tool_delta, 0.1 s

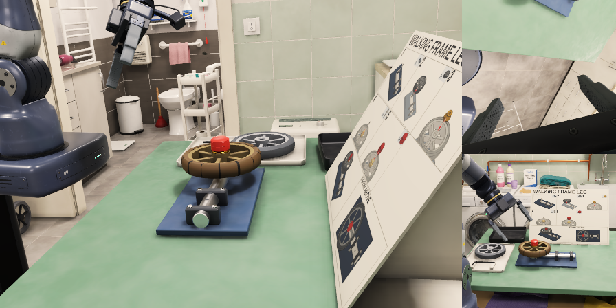R -217 94 860, -23 78 -59, 47 -44 -76, 110. Base. Camera 1170, -2 30 95, 100 7 0

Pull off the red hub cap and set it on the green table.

R526511496517513525500 B500500500
